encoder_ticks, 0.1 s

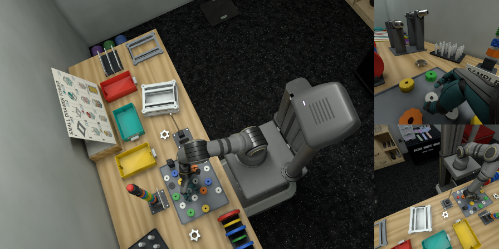R joints 1 54 -19 117 95 65 -113, 395 50 776, -28 57 -78, 90 44 0, 25, tips 13 13 104, 13 65 105, 5 36 62. Torso joints 556. Base. Camera 290 330 2268, -1 -40 -92, -91 38 -16
2065,2666,1835,3385,3130,2791,766,25,13,13,104,13,65,105,5,36,62,556,0,0,2048

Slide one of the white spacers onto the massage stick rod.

2069,2701,1849,3361,3149,2785,753,25,13,14,104,13,65,105,5,36,63,556,0,0,2048
